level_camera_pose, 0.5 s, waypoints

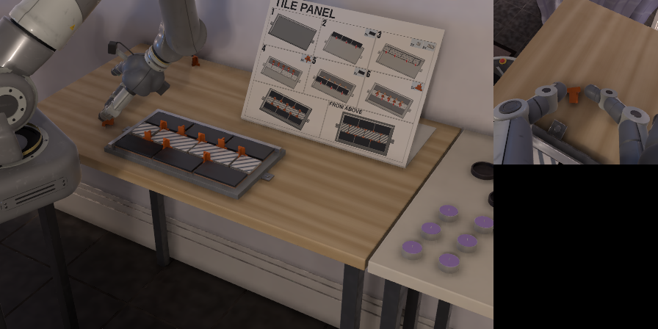R -342 860 1526, -69 72 10, 12 -3 99, 24, tips 0 -25 176, 30 125 157, 0 23 178, -30 125 157. Base. Camera 906, -1 56 83, 100 2 0
R414715632431572510512497599024t500500500i500500500m500500500r500500500 B500500500

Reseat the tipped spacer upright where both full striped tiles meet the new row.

R414716632430571511512497599025t500500499r500501500
